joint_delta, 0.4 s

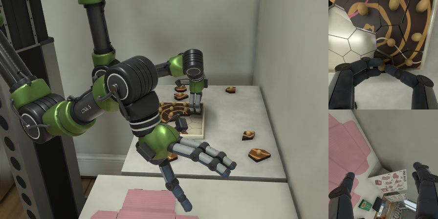R joints 1 34 92 0 -108 -1, 775 -233 267, 85 -1 -53, 53 1 85, 126, tips 0 -75 146, 12 74 147, -12 74 147. L joints 19 -3 111 -40 -103 -101, 397 397 31, 1 -2 -100, -32 95 -2, 5, tips 0 11 128, 12 -11 131, -12 -11 130. Torso joints 646. Base. Camera 1006 -660 687, -52 71 -47, 82 57 -4

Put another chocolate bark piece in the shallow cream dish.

Ri500500500m500500500 L504498480503520512495t500497499i500504498m500504498 B500500500
